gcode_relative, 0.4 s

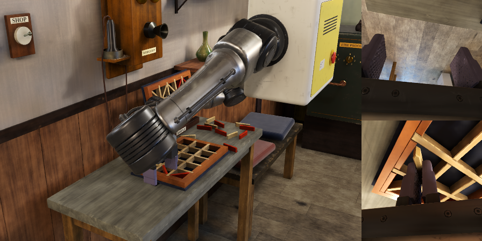R 441 46 53, 1 0 -100, -70 -71 0, 7. L 260 300 139, 0 -1 -100, 1 -100 1, 94. Camera -315 1119 668, 49 -80 -35, -85 -53 -1

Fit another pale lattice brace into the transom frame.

T1 G91 G1 X-0.5 Y-0.1 Z-9.9 A0.2 B0.0 C0.0 S0.0
